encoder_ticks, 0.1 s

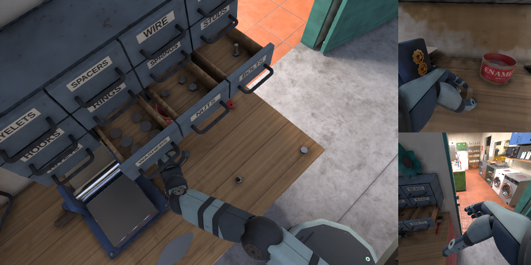R joints 170 27 32 44 71 -65 -20, 477 -319 533, 29 70 -65, 88 -47 -11, 81, tips 13 -10 103, 18 89 104, 3 90 105, -11 90 102. L joints 100 3 -32 41 -38 10 74, 767 221 34, 34 -69 -64, -89 -45 1, 18, tips 12 -18 104, 13 -60 105, 5 -37 63, -8 -34 56. Torso joints 702. Camera 390 329 891, 37 -22 -90, -67 -74 -9
3984,2352,2408,2545,2860,1313,1822,81,13,-10,103,18,89,104,3,90,105,-11,90,102,3182,2083,1679,2515,1613,2163,2886,18,12,-18,104,13,-60,105,5,-37,63,-8,-34,56,702

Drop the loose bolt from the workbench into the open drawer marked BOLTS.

3984,2352,2408,2545,2860,1313,1822,81,13,-10,103,18,89,104,3,90,105,-11,90,102,3180,2084,1680,2509,1614,2160,2888,14,12,-22,104,13,-57,105,5,-37,63,-9,-34,55,702
